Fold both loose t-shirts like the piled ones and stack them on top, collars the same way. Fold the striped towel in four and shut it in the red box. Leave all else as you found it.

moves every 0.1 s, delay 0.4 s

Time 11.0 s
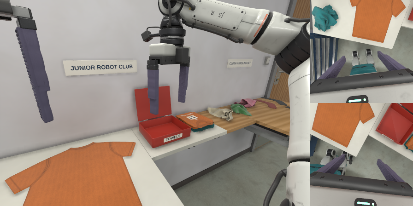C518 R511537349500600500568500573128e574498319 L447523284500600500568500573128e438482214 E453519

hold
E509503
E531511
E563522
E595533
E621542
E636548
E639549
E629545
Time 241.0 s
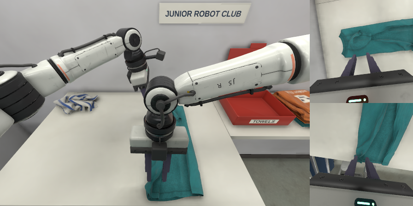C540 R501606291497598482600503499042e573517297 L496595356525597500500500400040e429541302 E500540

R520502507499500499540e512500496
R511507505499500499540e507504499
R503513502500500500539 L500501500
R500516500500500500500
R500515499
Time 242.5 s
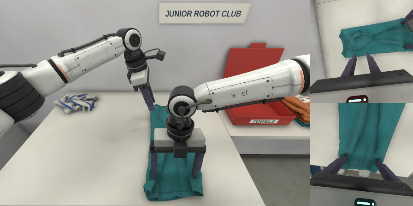C540 R515616296500598479600500500115e583522296 L496595356525597500500500400040e429541302 E500540

R500503499500500501500
R500503498500500502500
R500503493
R500503486
R500503483
R500503482
R500504482
R500504482e502497499
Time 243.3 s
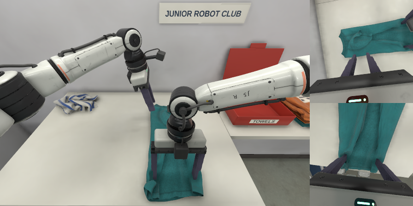C540 R515616295499598479600501500115e584522296 L497595356525597500500500400040e429541302 E500540

R500503482
R500503482
R500504482
R500504483
R500503489
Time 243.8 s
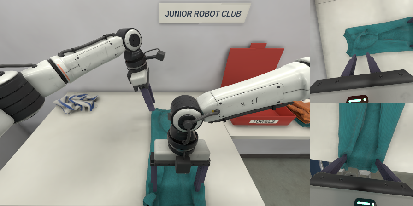C540 R515616286500598480600500500115e584521295 L496595356525597500500500400040e429541302 E500540

R500503495
hold
hold
hold
hold
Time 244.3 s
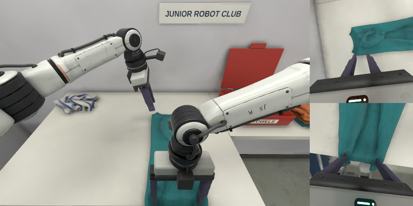C540 R514616279500598480600500500115e583520295 L497595356525597500500500400040e429541302 E500540

hold
hold
hold
hold
hold
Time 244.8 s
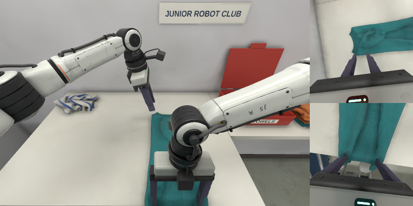C540 R514616279500598480600500500115e583520295 L497595356525597500500500400040e429541302 E500540

R503494502501503501500
R506484507503505501500
R507479510504506501500
R506479509504506501500
R504487505
R501496502501501500500
hold
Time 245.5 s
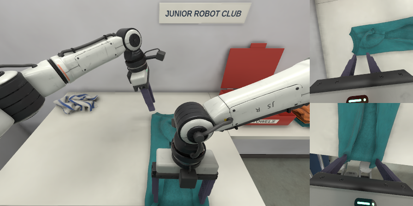C540 R516613280498598482600501496115e586518293 L496595356525597500500500400040e429541302 E500540

R500500500
hold
hold
hold
hold
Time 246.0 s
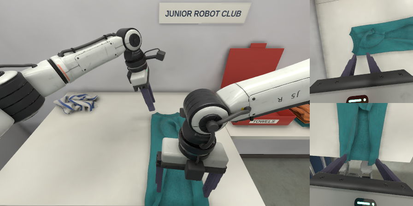C540 R517607282497599486600502491115e590514290 L496595356525597500500500400040e429541302 E500540

R505498511500508501460 L500501500
R509495522500515502460e518498490 L500502500
R512493525500518502460 L501503500
R512493524500518502500
R511494525500518502460 L500502501
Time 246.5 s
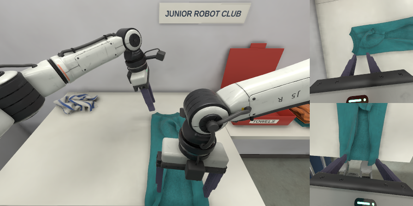C540 R518607282497599486600502491115e590514290 L496595356525597500500500400040e429541302 E500540

R511494525500517502460 L501503501
R511494525500517502465 L501503500
R512494525500518502500 L500502500
R512494525500518502500e511499491 L500502501
R511494525500518502500e509498492 L500503501
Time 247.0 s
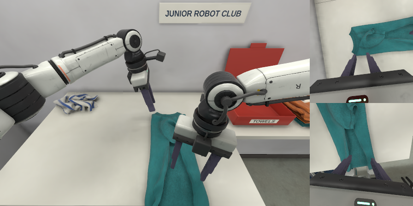C540 R524603297488599489590506456072e602515284 L497596357525597500500500400040e430541302 E500540

R510494525500518502500e508498493
R511494525500518502500 L500502500
R511493525501517502500 L500503500
R510494526500517502500 L501503500
R505499530499517501500 L501503501
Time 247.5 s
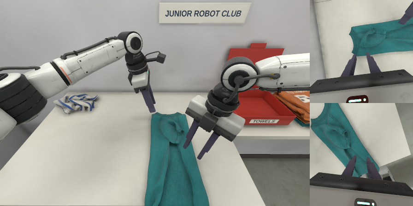C540 R530600311480598494569509428040e608515279 L497597357525597500500500400040e430542302 E500540

R501504534497517500500 L500504501
R498506536496516500500 L500505500
R498506536496516500500 L501504500
R498506536497517500500e479503516 L501504500
R499506537497517500500e477503516 L501504501
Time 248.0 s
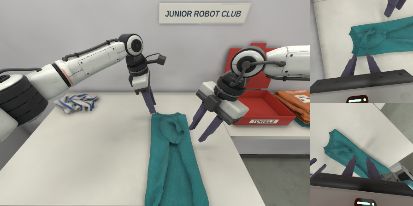C540 R535598324476597500545511411040e608516279 L497599357525597500500500400040e430543302 E500540

R499505537497516500500 L500504501
R498508535497515500500 L501507500
R495518527497509500500 L501517500498500500500
R494526518497503500500 L501526501496500500500
R496519510498500500500 L501519501
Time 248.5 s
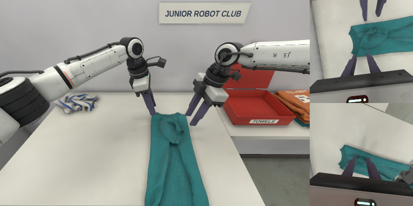C540 R534601344476597499514503401040e597518288 L498601357525597500500500400040e431544302 E500540

L500506500
R500499500
hold
R501501500 L500501500
R501505500 L501505500
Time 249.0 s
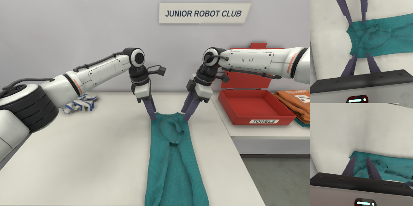C540 R532610357475597496500495400040e585527296 L498610357525597497500497400040e433548301 E500540

R501510501 L501510501
R501512501 L501512501
R501512500 L501511501
R500509500 L501509500
R500507500 L500507500
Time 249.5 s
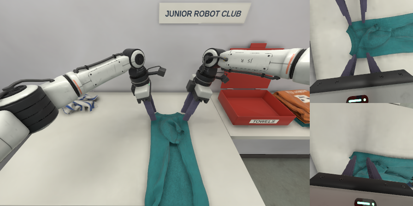C540 R532611357476597496500496400040e585529296 L498611357525597497500497400040e434549302 E500540

R500506500 L500506500
R500505500 L500505500
hold
R501504500
hold
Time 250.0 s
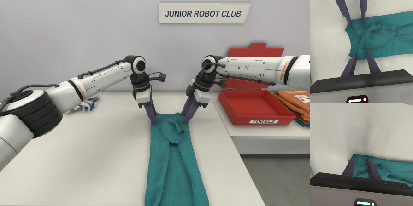C540 R533616357475597496500496400040e585531297 L499616358525597497500497400040e434551301 E500540

L499503500
R500504500499500500497 L499503500499500501497
hold
hold
hold
R501504499499500499497 L500503500499500500497
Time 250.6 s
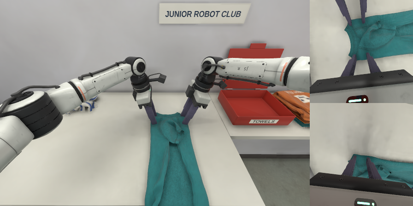C540 R533617358475597497500497400040e585531297 L499617358525597497500497400039e434552302 E500540

hold
R501504499499500500497 L500503500500500500497
hold
R500504499499500500497 L499503499499500500497
hold
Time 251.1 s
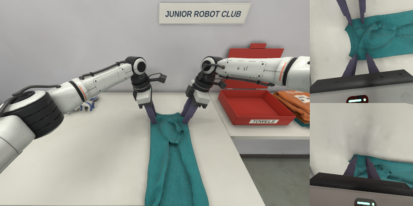C540 R533617358476597497500497400034e585531297 L499617358524597497500497400034e435552302 E500540

R501504499499500500497 L499503500499500500497
hold
R501504499499500499497 L500503499499500500497
hold
R500504499499500500497 L500503500500500500497
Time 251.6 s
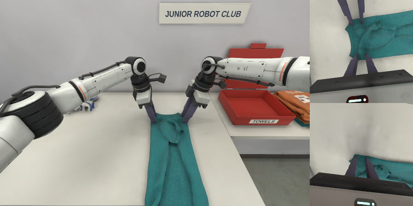C540 R533617358475597497500497400026e585531297 L499617358525597497500497400026e435552301 E500540

hold
R501504499499500500497 L499503499499500501497
hold
R501504499499500500497 L500503500499500500497
hold
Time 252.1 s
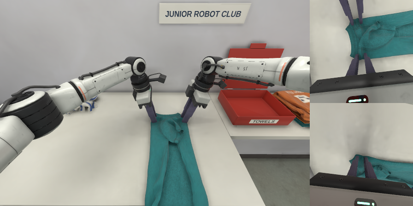C540 R533617358475597497500497400021e585531297 L499617358525597498500497400021e435552301 E500540

R500504499500500499497 L500503500500501500497
hold
R501504499499501500497 L500503499499500500497
hold
R501504499499500500497 L500503499500500500497
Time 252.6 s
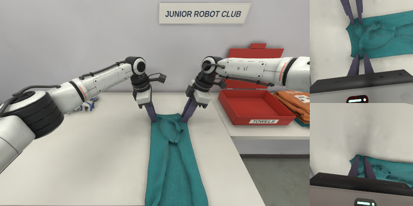C540 R533617358475597497500497400016e585531297 L499617358525597497500497400013e435552302 E500540

hold
R501504500500500499497 L500503500499500500497
hold
R501504499499500500497
hold
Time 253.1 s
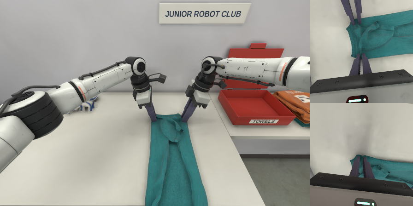C540 R533617358475597497500496400013e585531297 L499617358525597498499498400008e435552301 E500540

hold
L500503500500500501507
R501504500500500499497
R501504500500500499507
R501504500500500500507
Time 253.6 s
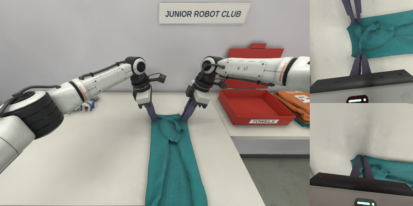C540 R533617358475597497500496400011e585531297 L499617358525597497499497400005e435552301 E500540

hold
hold
hold
hold
hold
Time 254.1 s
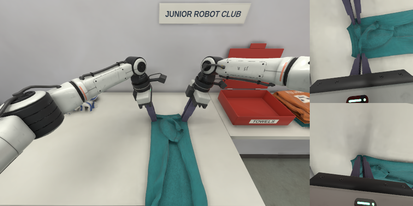C540 R533617358475597497500497400009e585531297 L499617358524597497499497400006e435552302 E500540

R501492496501500499490 L499490496501500500490
R502479492503500499500 L499478492503499500500e480488500
R501474486504500500500 L499473486505499500500
R501475480504501500500 L499475480504500500500
R501477478504501500500e520475483 L499478478503500500500
R500477478504500500500 L499478478504500500500
R500478478504500500500 L499477478504499500500
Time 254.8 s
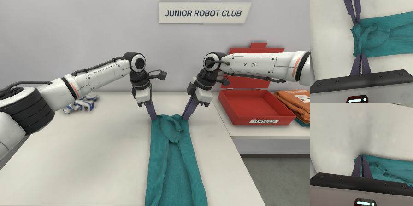C540 R533611355476597500500500400005e588527295 L498611355524597501500501400006e431549301 E500540

R501479478504501500500 L499478478504499500500
R501480479504501500500 L499480479504500500500
R500481480505500500500 L499482480504500500500
R500483480505500500500 L500483480504500500500
R500483479504501500500 L501483479505499500500
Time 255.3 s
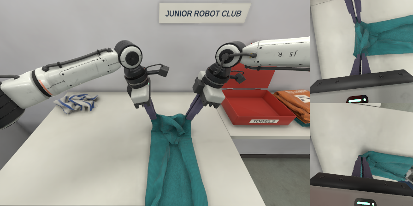C540 R533598343476597509499509400005e599515286 L498598343524597510502510400005e418544299 E500540

R500483479504501500500 L500483479505499500500e492489497
R500483479505500500500 L499484479505500500500e493488497
R500488479505500500500 L499488479505500500500e494490497
R500494478505501500500 L500494478505499500500
R500496478505501500500e509493484 L500496478505499500500
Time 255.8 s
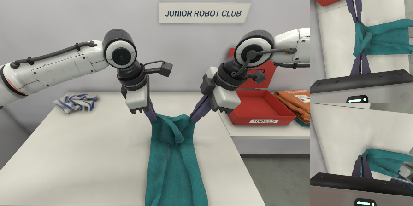C540 R533588331476595519497518402005e607508276 L498588332524595519503519402005e411540297 E500540

R500496479505501500500 L500496479504500500500
R500498487503500500500 L500498487502500500500
hold
hold
R500500500
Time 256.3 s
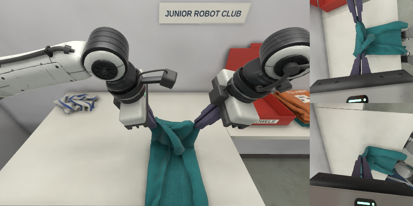C540 R533583319476593529496529404005e613503266 L497583320524592530504530405005e408536296 E500540

hold
hold
L500500500
hold
hold
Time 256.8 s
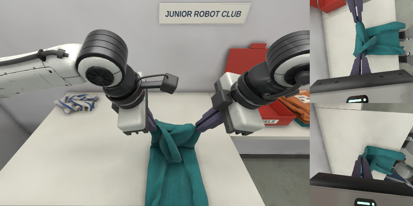C540 R533582317476592530496530405005e614503264 L497583318524592530504530405005e407535296 E500540

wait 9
R501500501 L501500501 B500500501
R502500502 L501500502 B498500503
R502500503500501500500 L502500504 B496500505
R503500504 L503500505501501500500 B495500507
R504500506500501499500 L504500506 B493500509
R505500507500502500500 L505500509500502500500 B492500511
R506499507500502500500 L506499510500502500500 B490500514
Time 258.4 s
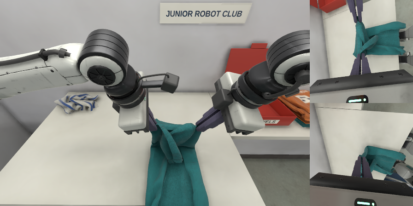C540 R533583318476592530496530405005e615503264 L498583318524592530504530405005e408535296 E500540

R508500508501502500500 L508499511501502500500 B489500516
R510500509501503500500 L510500512501502500500 B488500517
R512500510500503500500 L511500513500503500500 B487500518
R513500510500503500500 L513500513500504500500 B486499520
R514500509500504500500 L514500514501503500500 B485499521
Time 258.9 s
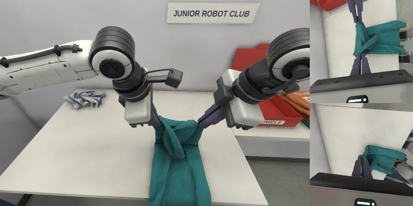C540 R536582321477592531493530405005e615504264 L501582323525592530501530405005e411535298 E500540

R515500509500504499500 L515500514501503500500 B485500521
R515500509500504499500 L516500515500504500500 B484500522
R516499510500504500500e504501494 L516500515500504500500 B484500522
R517500509501505500500 L518499514501504499500 B484500522
R518499509501505500500 L519499513501504499500 B484500522
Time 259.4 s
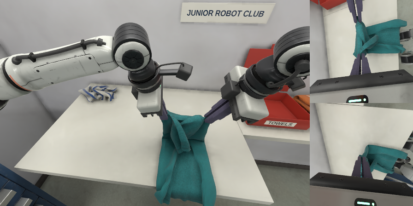C540 R543583327479592532487530405005e618506262 L508583330526592528495531405005e417536301 E500540

R518500508500504500500 L518500513500504500500 B484499522
R518500506500504500500 L518500512501504500500 B485499521
R518500505500505500500 L519499511501504500500 B486500520
R516500505500504499500 L518500510500504500500 B487500519
R516500505500504499500 L517500509500504500500 B488500518
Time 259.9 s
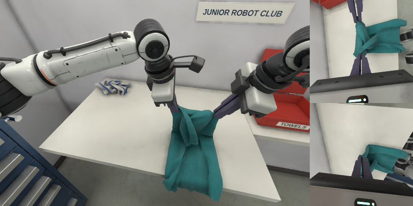C540 R554582332482592534479530407005e621508259 L519582339529592525486530406005e429536302 E500540

R516500504500504500500 L517500508501504499500 B489500516
R515500502500503500500 L516499507501504499500 B490500514
R514500501500503500500 L514500505501503500500 B491500512
R513500500500503500500 L513500504500502500500 B493500510
R511500500500503500500e503500494 L511500503500502500500 B495500507
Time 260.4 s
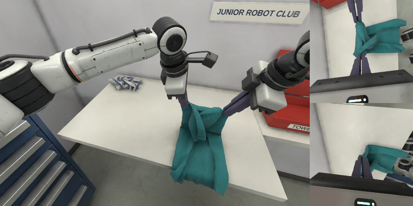C540 R562582334485592535472530409005e623511257 L528582344531592523479530407005e438536303 E500540

R508500499 L509500502500502500500 B496500505
R506500498500502499500 L507500500501502500500
R504500498
R501500500500500500500 L501500501 B499500499
R499500503 L499500504 B497500496
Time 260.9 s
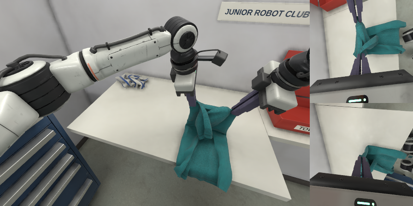C540 R569582335486592536467530411005e626513253 L535582346533592521474530408005e446536302 E500540

R498500506 L498500505500499500500 B495500493
R497500508500499500500 L497500506 B493500491
R496500511 L495500509500499500500 B492500489
R493500513501498500500 L492500512500498500500e498496500 B491500487
R491499516501498500500 L490500514500497500500 B489500485
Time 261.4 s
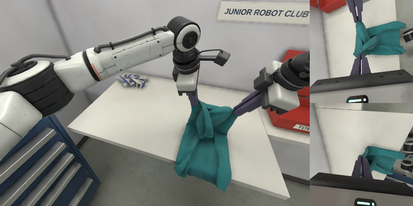C540 R570582335487592536466530411005e626513253 L536582347533592522474531409005e447536302 E500540

R489499518500498500500 L488499515 B488500484
R487499519500497500500 L486499516501497500500 B487500482
R486501521500497500500e485493519 L484500517501496500500 B486500480
R485500522501497500500e483494520 L483500518500496500500 B486500479
R483499523501496500500e482496521 L481500519500497500500 B485500479
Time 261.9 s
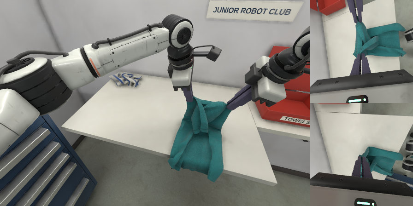C540 R566582342486592536469530410005e622511260 L532582353532592522477530408005e446534302 E500540

R480500524501496500500 L479500520500496500500 B484501478
R479500524501496500500 L478499519501495500500 B484501478
R479500524500496500500 L478500518501496501500 B484500477
R479500524500496500500 L477500519500496501500 B484500477
R479500523501496501500 L477500518500495500500 B485500478
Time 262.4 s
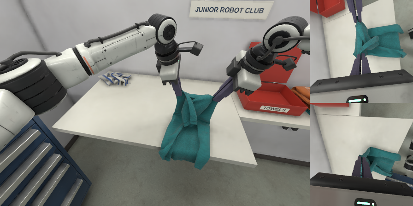C540 R557582354484592534475530408005e613508272 L523583363531592524482530406005e443535302 E500540

R477499522501496500500 L476499517501495500500 B485500479
R476500522501496500500 L476500517500496500500 B485501480
R477500520501496500500 L476500515500496500500 B486501480
R478500518500496500500 L477500513501496500500 B487500482
R480500517500496500500 L479501512501496500500 B489500484
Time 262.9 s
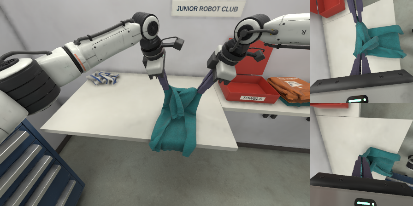C540 R546582368481592533482530406005e600510284 L510582373528592527491531405005e439535302 E500540

R481500515501496500500 L480500511500496500500 B490500485
R482500513501497500500 L481500509500497500500 B491500487
R483500511500498500500 L483500507500497500500 B492500489
R484499509500498500500 L485500506500497500500 B494500491
R487500506500498500500 L487500504 B495500494
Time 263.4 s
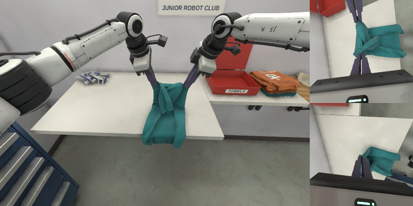C540 R532582379478592531491530405005e585515293 L497582381526592530499531405005e435535302 E500540

R490500505501498500500 L489500502500498501500 B497500496
R492500503 L491500500
R494500502500499500500 L494500500500499500500
R495500501500499500500 L495501500e495496500
R497500500 L497500500e496497499
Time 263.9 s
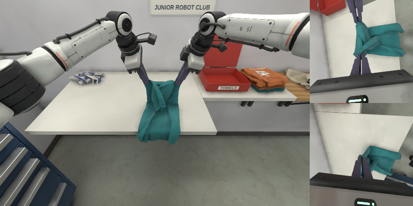C540 R525582383477592530494530405005e577517297 L489582384525592530502531405005e432535302 E500540

hold
hold
R500500500
hold
hold
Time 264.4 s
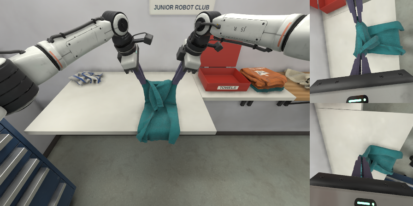C540 R522582384476592531496531405005e574518297 L486582384524592531504531405005e429535302 E500540

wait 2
R500500511505501500500 L500500510505499500500
R500501521510501500500 L500501521511499500500
R499502525512501500500 L499502525513499500500
R499501525513501501500 L499501525512498500500
R499500525513501501500 L500500525512498499500
R501501525513502500500 L500500525513498499500
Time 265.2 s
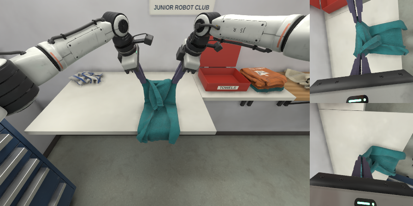C540 R522582387476591535495535407005e574518297 L487582387524590536504536407005e429535302 E500540

R500501525513502500500 L499501524513498500500
R499501525512501500500 L499501524512499500500
R500501525512501500500 L500501525512499500500
R500500524512502501500 L500501523512498500500
R500500514508501501500 L500500514508499500500
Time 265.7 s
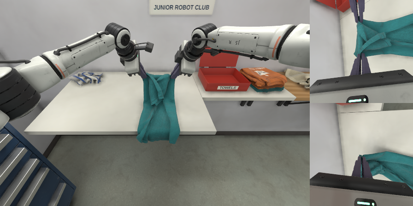C540 R522583400477580556493556418005e574520298 L486583401523579556508556418005e428539302 E500540

hold
hold
hold
L500501500
hold
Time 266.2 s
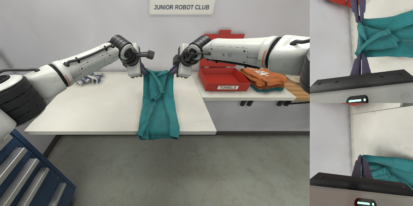C540 R521583411478568570491570429005e572524299 L486583411522568570509570429004e429543302 E500540

hold
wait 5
R500500490496500500500 L500499489497500500500e493493500
R500499479493499499500 L500498479493500500500
R501497474492499499500 L499497475491501500500
R501498475491499500500 L500499475491501500500
